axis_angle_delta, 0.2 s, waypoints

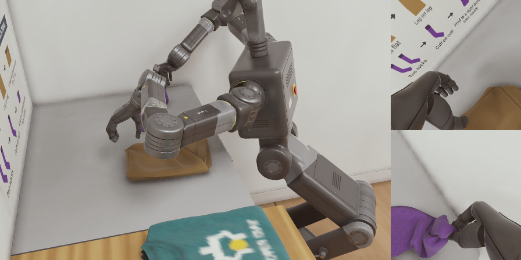R 513 -258 873, 10 -16 -98, 82 -55 17, 0, tips 15 39 125, 22 52 126, 5 54 127, -13 47 122, -28 49 109. L 443 258 932, 0 0 -100, -96 -27 0, 56, tips 15 -11 124, 21 -83 125, 4 -83 125, -13 -83 122, -28 -85 109. Base. Camera -231 1507 1746, 28 -82 -50, -95 -30 -5

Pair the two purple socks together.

right position: 0.8 1.8 0.6; rotation: -0.26 0.60 0.76 5.0; thumb: 0.7 4.8 -3.1; index: -0.4 -2.9 -1.5; middle: 0.0 -1.7 -1.0; ring: 0.0 0.1 0.0; little: 0.0 0.1 0.0
left position: 0.0 0.0 0.0; gripper: 5.6; thumb: 0.0 0.0 0.0; index: 0.0 0.1 0.0; middle: 0.0 0.0 0.0; ring: 0.0 0.0 0.0; little: 0.0 0.0 0.0
base: 0.0 0.0 0.0
